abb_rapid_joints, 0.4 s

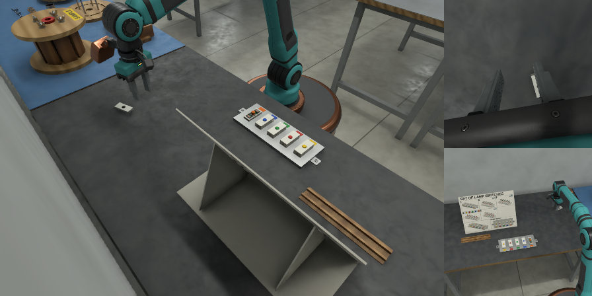R joints -8 16 88 0 76 73, 805 105 86, 0 0 -100, 90 43 0, 42. Base. Camera 987 883 636, -35 -57 -74, -84 54 -1
MoveAbsJ [-7.9,15.8,87.9,0.2,76.3,72.6], vmax, fine, tool0;
g_MoveTo 42.5;
Set_base [0.0,0.0,0.0];

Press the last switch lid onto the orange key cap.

MoveAbsJ [-3.4,21.4,82.6,0.0,75.9,64.9], vmax, fine, tool0;
